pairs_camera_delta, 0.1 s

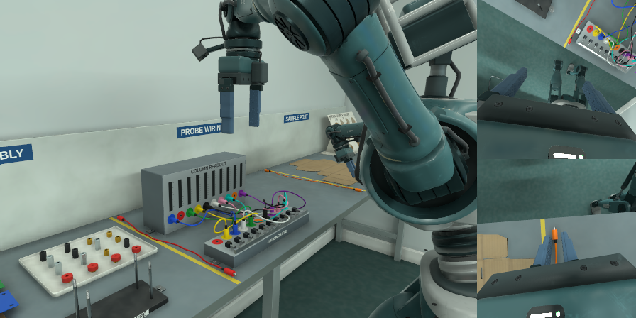R 510 67 1429, 39 91 -15, -54 10 -84, 21. L 7 -68 634, -1 98 22, 43 -19 88, 110. Base. Camera 450, 1 -98 -22

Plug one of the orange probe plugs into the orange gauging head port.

R: position x=+7 y=+15 z=-3 rotation rx=+1.9 ry=+8.3 rz=-3.3 | L: position x=+0 y=+0 z=+0
